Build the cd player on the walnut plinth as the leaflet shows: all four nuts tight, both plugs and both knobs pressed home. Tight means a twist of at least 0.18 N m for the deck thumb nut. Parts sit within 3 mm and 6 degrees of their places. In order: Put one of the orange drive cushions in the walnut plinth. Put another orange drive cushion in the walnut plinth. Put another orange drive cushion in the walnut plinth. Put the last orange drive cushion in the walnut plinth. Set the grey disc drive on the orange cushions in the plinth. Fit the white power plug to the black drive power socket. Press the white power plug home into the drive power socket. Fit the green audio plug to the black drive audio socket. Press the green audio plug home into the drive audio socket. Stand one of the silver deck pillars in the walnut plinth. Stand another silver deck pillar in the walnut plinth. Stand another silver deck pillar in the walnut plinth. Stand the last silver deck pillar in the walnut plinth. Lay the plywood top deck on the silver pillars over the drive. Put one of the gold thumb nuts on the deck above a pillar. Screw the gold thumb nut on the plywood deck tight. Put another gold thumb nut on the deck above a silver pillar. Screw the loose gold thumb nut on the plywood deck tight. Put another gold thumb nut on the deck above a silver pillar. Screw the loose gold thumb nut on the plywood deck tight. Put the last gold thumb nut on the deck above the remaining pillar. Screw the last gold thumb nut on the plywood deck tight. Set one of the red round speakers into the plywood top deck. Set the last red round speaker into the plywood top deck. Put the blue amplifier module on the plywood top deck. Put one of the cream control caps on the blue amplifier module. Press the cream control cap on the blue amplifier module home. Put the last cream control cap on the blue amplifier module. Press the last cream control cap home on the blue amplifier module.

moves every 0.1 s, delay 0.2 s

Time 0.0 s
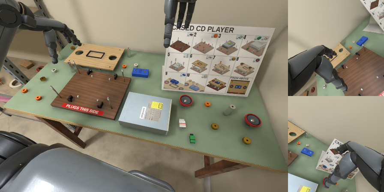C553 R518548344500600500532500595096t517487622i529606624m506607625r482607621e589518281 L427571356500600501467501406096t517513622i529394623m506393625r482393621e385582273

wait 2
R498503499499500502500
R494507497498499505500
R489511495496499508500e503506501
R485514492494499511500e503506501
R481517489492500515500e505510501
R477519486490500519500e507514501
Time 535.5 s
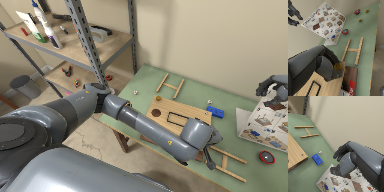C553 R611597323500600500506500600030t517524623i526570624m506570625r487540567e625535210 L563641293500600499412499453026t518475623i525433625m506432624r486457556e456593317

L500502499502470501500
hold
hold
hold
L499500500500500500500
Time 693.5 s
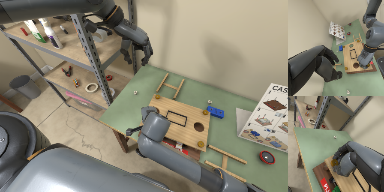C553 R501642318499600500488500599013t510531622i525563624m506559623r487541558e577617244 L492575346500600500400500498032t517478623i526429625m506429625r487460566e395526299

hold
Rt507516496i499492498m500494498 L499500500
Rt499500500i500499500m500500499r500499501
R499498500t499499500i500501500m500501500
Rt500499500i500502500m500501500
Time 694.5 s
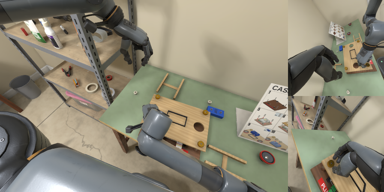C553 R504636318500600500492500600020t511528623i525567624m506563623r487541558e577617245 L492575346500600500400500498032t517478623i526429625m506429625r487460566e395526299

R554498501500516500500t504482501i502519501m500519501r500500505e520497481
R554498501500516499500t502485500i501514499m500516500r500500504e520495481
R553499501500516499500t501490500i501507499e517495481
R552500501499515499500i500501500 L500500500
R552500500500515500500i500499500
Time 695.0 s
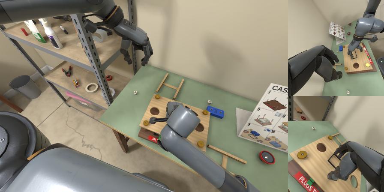C553 R531633320500600500519500598070t516504624i528592625m506589625r487540566e586616236 L492575346500600500400500498032t517478623i526429625m506429625r487460566e395526299

R552500500500514500500 L500500500
R552501499500514499500
R552501497500513499500e513493482
R552502495500512499500e514491481
R551503493500511499500e512491478
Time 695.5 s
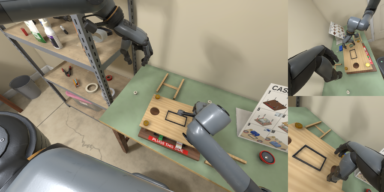C553 R559633320499600500545500589074t516501624i528591625m506592624r487540566e593614225 L492575346500600500400500498032t517478623i526429625m506429625r487460566e395526299

R551504490500510499500e510491476
R550505485500510500500e509490473
R548506481500509500500e508490470
R547507478500509499500e506489468
R545508475500509499500
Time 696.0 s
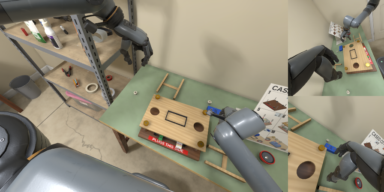C553 R587636314499600500562501578074t516501624i528591625m506592624r487540566e600609212 L492575346500600500400500498032t517478623i526429625m506429625r487460566e395526299

R544509474500509499500
R544510473500509500500
R543510473500510500500
R543510472500510499500
R543511472500510499500e498490478
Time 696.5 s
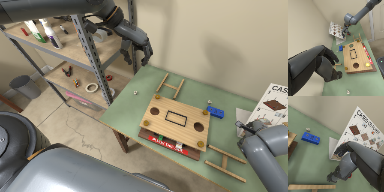C553 R612641301499600500574501567074t516501624i528591625m506592624r487540566e601603195 L492575346500600500400500498032t517478623i526429625m506429625r487460566e395526299

R543513472500510499500e498490481
R538514474500509500500
R530515479500508500500
R520513486500505499500
R509506494
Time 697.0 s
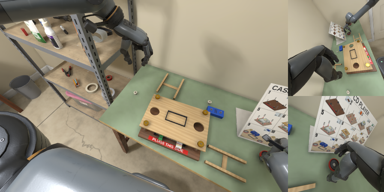C553 R635647287499600500585501553074t516501624i528591625m506592624r487540567e599598184 L492575346500600500400500498032t517478623i526429625m506429625r487460566e395526299

hold
hold
hold
hold
R505511503
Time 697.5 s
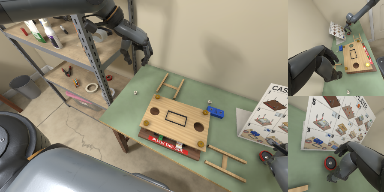C553 R638650284500600500587500550074t516501624i528591625m506592624r487540567e598598182 L492575346500600500400500498032t517478623i526429625m506429625r487460566e395526299

R510521506
R509524505
R505521502
R501513500
hold
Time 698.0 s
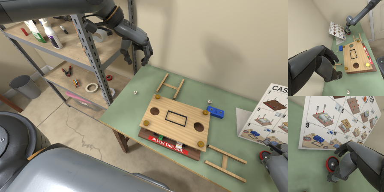C553 R641658286500600500587500550074t516501624i528591625m506592624r487540567e597601185 L492575346500600500400500498032t517478623i526429625m506429625r487460566e395526299

hold
hold
hold
hold
R501499499
hold
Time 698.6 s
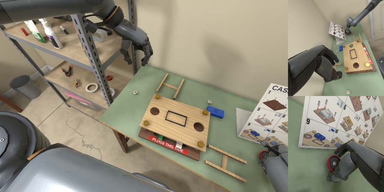C553 R641660286500600500587500550074t516501624i528591625m506592624r487540567e597602186 L492575346500600500400500498032t517478623i526429625m506429625r487460566e395526299

hold
hold
R500501500t500504500i499495500m500495500
hold
Rt500504500i499495500m500495500
R500500500t500504500i500495500m500495500
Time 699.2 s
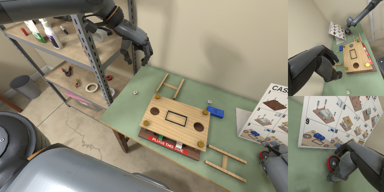C553 R642660286500600500587500550073t516502624i528591625m506591624r487540567e597602186 L492575346500600500400500498032t517478623i526429625m506429625r487460566e395526299

Rt500504500i500495500m500495500
Rt500504500i500495500m500495500
Rt500504500i500495500m500495500
R500501500t500504500i500495500m500495500
Rt500504500i500495500m500495500
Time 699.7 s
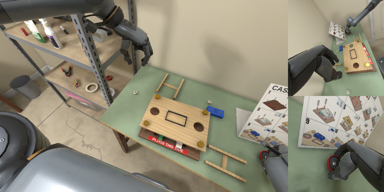C553 R642660286500600500587500550058t517508624i527583625m506583624r487540567e597602186 L492575346500600500400500498032t517478623i526429625m506429625r487460566e395526299

Rt500499500i500501500m500499500
Rt501506500i500498500m500499500
Rt501512499i500495499m500496499r500500497
Rt501518498i499492499m500493498
Rt501516498r500500497
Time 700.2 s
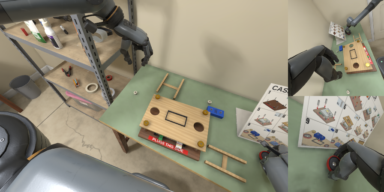C553 R642661286500600500587500550053t517510624i527580625m506580624r487540566e597602186 L492575346500600500400500498032t517478623i526429625m506429625r487460566e395526299

R499498501t501517498i499490499m500491498r500500497
R494486505500498500500r500500497
R487473511500495500500r500500497e509492501
R476470519500491500500m500492499r500500497e512492505
R465474527500487500500e511496510
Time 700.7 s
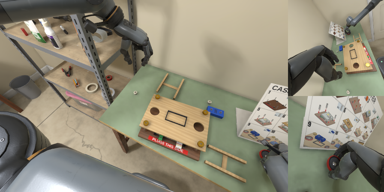C553 R640657288500600500585500552051t517511623i526579624m506579624r487540561e597601186 L492575346500600500400500498032t517478623i526429625m506429625r487460566e395526299

R460477530500485501500r500501497
R459478530500484501500
R458479529500484500500
R457480528500484500500r500501499
R456481527500483501500
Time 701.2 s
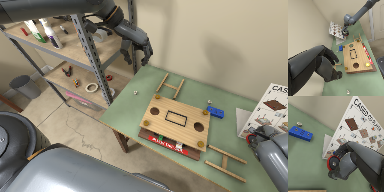C553 R620643302500600500569500572051t517511623i526579625m506579625r487541557e603599191 L492575346500600500400500498032t517478623i526429625m506429625r487460566e395526299

R455483526500483501500e509501525
R454485525500483500500e508501527
R453486524500483500500
R452487523500482501500
R451488522500482501500
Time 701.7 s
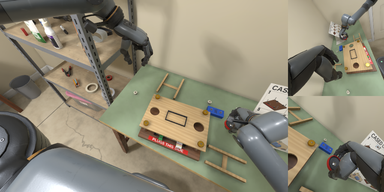C553 R595634316501600500544500590051t517511623i526579625m506579625r487542557e607601205 L492575346500600500400500498032t517478623i526429625m506429625r487460566e395526299

R450490520500482501500
R449491519500482501500
R449494517500482501500
R448496515501482501500
R447497513501482501500
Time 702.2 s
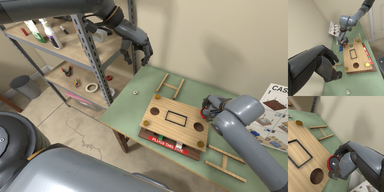C553 R565628327500600500508500600051t517511623i526579625m506579625r487542557e605604226 L492575346500600500400500498032t517478623i526429625m506429625r487460566e395526299

R446499511500482501500e490502532
R446501509500482501500e489501531
R446503507500483501500
R446506505500483501500
R447507504501484500500
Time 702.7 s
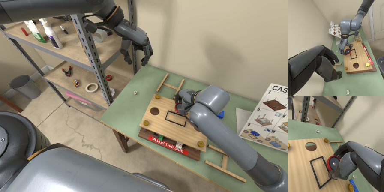C553 R539628332500600500477500597051t517511623i526579625m506579625r487542557e600606239 L492575346500600500400500498032t517478623i526429625m506429625r487460566e395526299

R454508502501486500500
R463507501500489501500
R479505500500494501500
hold
hold
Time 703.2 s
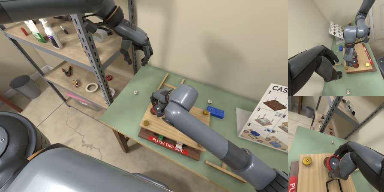C553 R514632333500600500453500588051t517511623i526579625m506579625r487542557e591607252 L492575346500600500400500498032t517478623i526429625m506429625r487460566e395526299

R501499500500500501500
hold
hold
R498505505501500499500
R496510509502500498500
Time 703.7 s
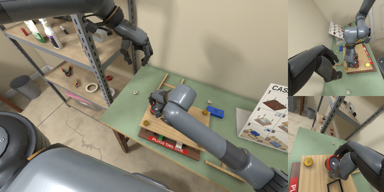C553 R514632334499600500453500588051t517511623i526579625m506579625r487542557e590608252 L492575346500600500400500498032t517478623i526429625m506429625r487460566e395526299

R496514507
R498516502
R500516499501500500500
R501513499
R500508499
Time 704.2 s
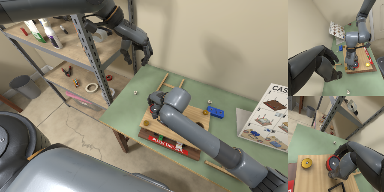C553 R512639336501600502453499588051t517511623i526579625m506579625r487542557e588608253 L492575346500600500400500498032t517478623i526429625m506429625r487460566e395526299

hold
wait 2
Rt500508500i500496500m500496499r500501500
R500501500t500501500i500501500m500501500r500500499
Rt500499500r500499500
Rt500499500i500502500m500502500r500499500
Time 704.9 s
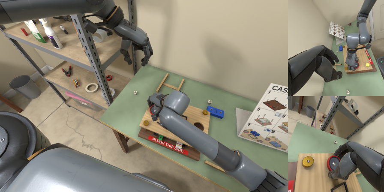C553 R512641336501600503453498588051t516511623i526579625m506579625r487542557e588609252 L492575346500600500400500498032t517478623i526429625m506429625r487460566e395526299

Rt500498500i500502500m500502500
R501500500t500498500i500503500m500503500
Rt501492500i501511500m500509500r500500504
R501498500t501490500i501514500m500510500r500499505
R505486499500501500500t501494500i501514499r500499505
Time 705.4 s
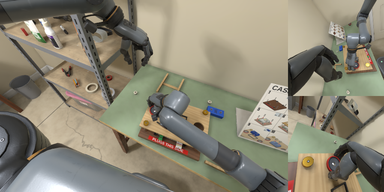C553 R512641336501600503453498588056t516509623i527581624m506582625r487541557e588609252 L492575346500600500400500498032t517478623i526429625m506429625r487460566e395526299

R513476499500504500500i500505500m500504500r500499506
R530479496500509500500t500501500i500499500r500500505
R546488493499514500500i500496501r500500504
R553492492499516500500
R553494491500516500500e521495473
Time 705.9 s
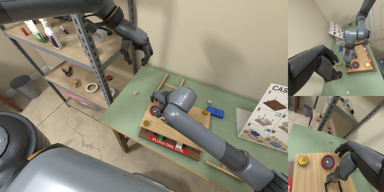C553 R519634335501600503459498591076t517501624i528595624m506592625r487540565e591608250 L492575346500600500400500498032t517478623i526429625m506429625r487460566e395526299

R553496490500516499500
R552497490500515499500
R551498488500515500500
R552499487500515500500
R552500485499515499500
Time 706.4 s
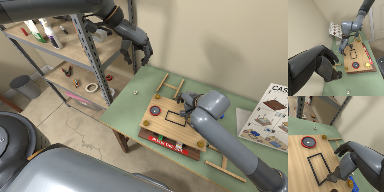C553 R548631331502600502487498599074t517501624i528592625m506592625r487540566e602606234 L492575346500600500400500498032t517478623i526429625m506429625r487460566e395526299

R551502484499514499500
R550504483500514500500
R549505481500514500500
R548506478500514500500
R548507477500513499500
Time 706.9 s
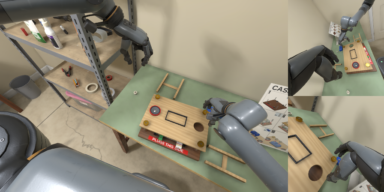C553 R576632323501600501515499599074t517501624i528592625m506592625r487540566e608602217 L492575346500600500400500498032t517478623i526429625m506429625r487460566e395526299

R547508476500513499500e503486469
R547509475499513500500e501486470
R546509474499513500500
R545509473500512500500
R544509471500512500500
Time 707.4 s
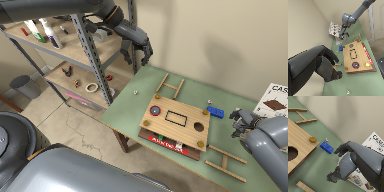C553 R603636311501600500539499592074t517501624i528592625m506592625r487540566e609595199 L492575346500600500400500498032t517478623i526429625m506429625r487460566e395526299

R544508470500513499500
R543507470500513499500
R543507470500513500500
R543506469499514500500
R543506469499514500500
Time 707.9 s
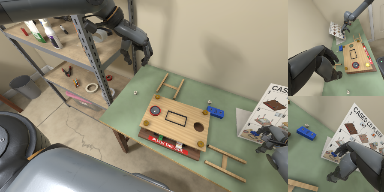C553 R627641296501600500560499580074t517501624i528592625m506592625r487540566e606591185 L492575346500600500400500498032t517478623i526429625m506429625r487460566e395526299

R543505468500514499500e495495488
R542503468500514499500
R543502468500514500500
R542502468500515500500
R542502467500515499500
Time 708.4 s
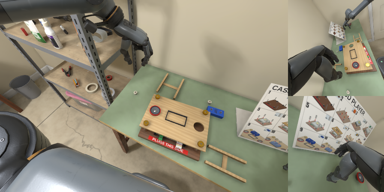C553 R651643279500600500579500562074t517501624i528592625m506592625r487540566e602589177 L492575346500600500400500498032t517478623i526429625m506429625r487460566e395526299

R542502467499515499500e500498499
R542502467499515500500e503497501
R542501468500515500500e504499503
R543503467500515499500e504501506
R541504468500515499500e505502508
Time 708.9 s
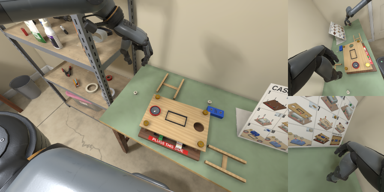C553 R674645261500600500593500538074t517501624i528592625m506592625r487540566e602588176 L492575346500600500400500498032t517478623i526429625m506429625r487460566e395526299

R534508473500513499500
R526511479500510499500
R514507489
R504502497499502499500
R500500500
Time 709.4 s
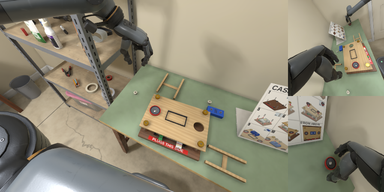C553 R694648246499600501599500513074t517501624i528592625m506592625r487540566e604590180 L492575346500600500400500498032t517478623i526429625m506429625r487460566e395526299

R500500500500500500500
R500500500
hold
R500502500
R504512502
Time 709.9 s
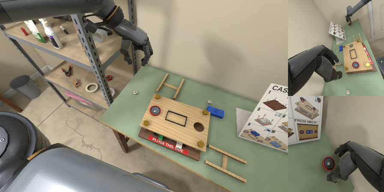C553 R696649245500600500599500512074t517501624i528592625m506592625r487540566e604590181 L492575346500600500400500498032t517478623i526429625m506429625r487460566e395526299

R507522505
R506526505
R504523502
R501513500
R500503500
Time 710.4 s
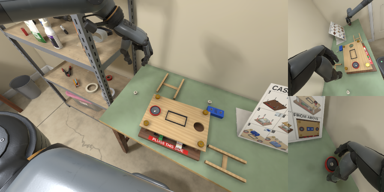C553 R698657246500600500599500512074t517501624i528592625m506592625r487540566e605593185 L492575346500600500400500498032t517478623i526429625m506429625r487460566e395526299

hold
hold
R500501500t500503500i500499500m500497500
Rt500505500i500497500m500495500
R500501500t500505500
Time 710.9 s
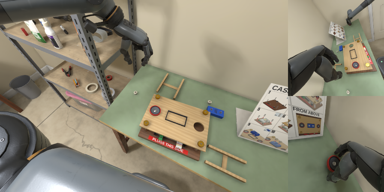C553 R698660247500600500599500512074t517501624i528592625m506592625r487540566e605594187 L492575346500600500400500498032t517478623i526429625m506429625r487460566e395526299

Rt500505500i500497500m500495500
Rt500505500i500497500m500495500
Rt500505500i500497500m500495500
Rt500504500i500497500m500495500
Rt500504500i500496500m500495500
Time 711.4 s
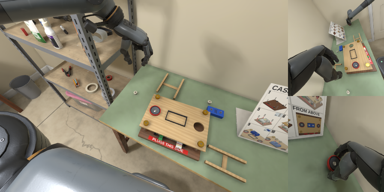C553 R698661246500600500599500512062t517508624i527588625m506585625r487540566e605595187 L492575346500600500400500498032t517478623i526429625m506429625r487460566e395526299

Rt500504500m500495500
R500501500t500499500i500496500m500501500
Ri500496500m500501500
Ri500496500
Ri500495500
Rt500504500i500499500m500498500
R498498500t500510500i500497500m500495499r500500498
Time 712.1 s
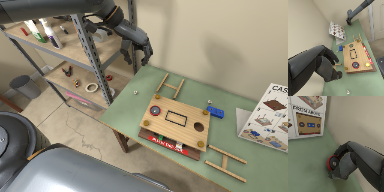C553 R698661246500600500599500512055t517510624i527581625m506582625r487540566e605595187 L492575346500600500400500498032t517478623i526429625m506429625r487460566e395526299

R492489504500499500500t501517498i500495499m500492498r500500497
R483482510500498500500t501517498i499493499
R470484519500496500500t501517498i499491499m500491498r500500497e494496487
R458493526500495500500r500500497e491501488
R453497530500494500500e489505492
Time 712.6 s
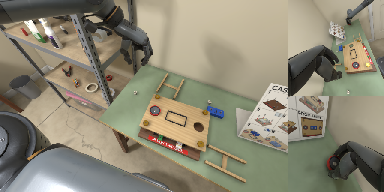C553 R694657248500600500599500513051t517513623i527580625m506581625r487540564e603594185 L492575346500600500400500498032t517478623i526429625m506429625r487460566e394526299

R452498530500494500500r500500497e489507495
R453497530500494501500e491506497
R453497530500494501500e493507499
R454495530500494501500r500501498e495507502
R453494530500494500500e496507504
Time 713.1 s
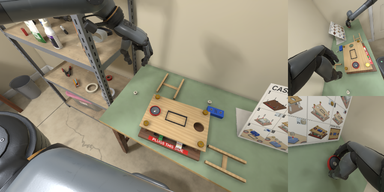C553 R670654263500600500597500524051t517513624i527580625m506580624r487540560e598596180 L492575346500600500400500498032t517478623i526429625m506429625r487460566e395526299

R454493530500494500500
R454492530500494501500r500501499
R455491530500494501500
R455489531500494501500e502509515
R455488530500494501500e503508518
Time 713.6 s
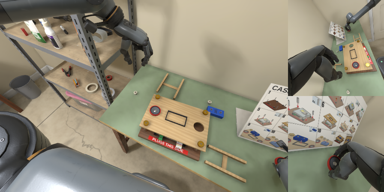C553 R644651279500600500594500534051t517513624i527580625m506580624r487541558e596601183 L492575346500600500400500498032t517478623i526429625m506429625r487460566e395526299

R455487529500494500500e502510520
R455486529500494500500e502511523
R455485529500494501500e502511527
R455484528500494501500e500511529
R454484527500493500500e499511530
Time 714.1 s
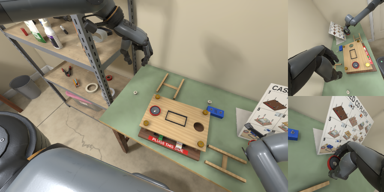C553 R619644295500600500590500545051t517513624i527580625m506580624r487542557e596606193 L492575346500600500400500498032t517478623i526429625m506429625r487460566e395526299

R454484525500492500500e498510531
R453485523500492501500e496509531
R450486520500491501500e495508530
R449487517500489501500
R448490512500488500500
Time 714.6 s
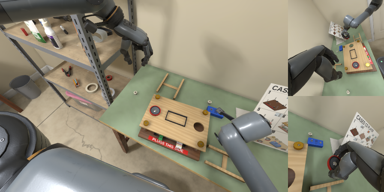C553 R594636309500600500583500556051t517513624i527580625m506580624r487542557e595612210 L492575346500600500400500498032t517478623i526429625m506429625r487460566e395526299

R447494508500487500500
R453499503500488501500
R463503499500490501500e496503506
R479504499500494501500
hold
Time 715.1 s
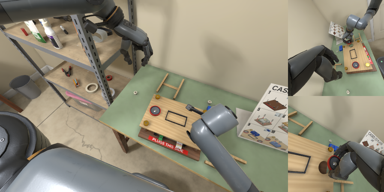C553 R566632315500600500569500573051t517513624i527580625m506580624r487542557e590616222 L492575346500600500400500498032t517478623i526429625m506429625r487460566e395526299

hold
hold
hold
hold
R507505501
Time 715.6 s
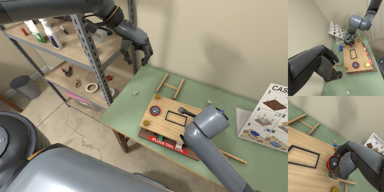C553 R561633314500600500565500576051t517513624i527580625m506580624r487542557e590616223 L492575346500600500400500498032t517478623i526429625m506429625r487460566e395526299

R513512503501499500500
R510516503
R503517501
R500516500
R499513500
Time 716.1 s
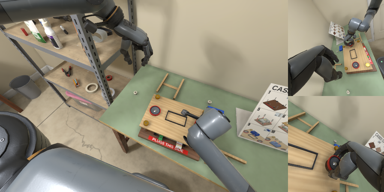C553 R564638316500600501564500577051t517513624i527580625m506580624r487542557e591615220 L492575346500600500400500498032t517478623i526429625m506429625r487460566e395526299

R500507500
hold
R500503500499500500500
hold
hold
